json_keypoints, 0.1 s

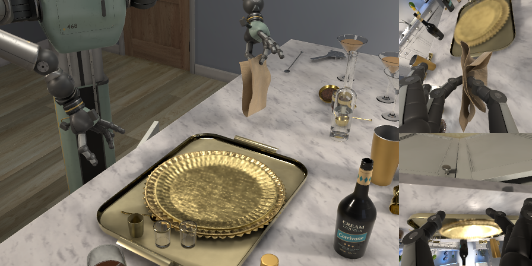R 567 -109 71, 37 32 -87, -66 75 0, 78, tips 0 -49 145, 23 103 129, 0 47 147, -23 102 129. L 500 490 235, 71 -32 -63, -69 -48 -54, 0, tips 0 11 146, 23 -77 146, 0 -7 148, -23 -78 145. Camera 1801 -416 861, -77 40 -50, 46 89 0
{"right": {"points": [523.1, -147.5, 175.9, 599.6, -145.3, 71.3, 534.3, -71.9, 71.3], "thumb": [0.0, -48.8, 145.1], "index": [23.0, 102.7, 129.1], "middle": [0.0, 47.1, 146.5], "ring": [-23.0, 102.5, 129.0]}, "left": {"points": [414.3, 527.7, 309.8, 492.6, 484.7, 229.0, 506.8, 494.5, 240.1], "thumb": [0.0, 10.7, 145.7], "index": [23.0, -77.5, 145.5], "middle": [0.0, -7.5, 148.1], "ring": [-23.0, -77.5, 145.5]}}

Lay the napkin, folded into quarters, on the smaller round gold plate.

{"right": {"points": [523.8, -147.4, 175.6, 600.5, -145.4, 70.9, 534.7, -71.5, 70.9], "thumb": [0.0, -49.2, 145.1], "index": [23.0, 103.1, 129.1], "middle": [0.0, 47.5, 146.5], "ring": [-23.0, 102.6, 129.0]}, "left": {"points": [459.4, 498.6, 309.3, 540.2, 458.1, 229.7, 553.6, 468.2, 240.6], "thumb": [0.0, -1.5, 140.6], "index": [23.0, -76.9, 145.7], "middle": [0.0, 14.2, 137.5], "ring": [-23.0, -76.7, 145.5]}}
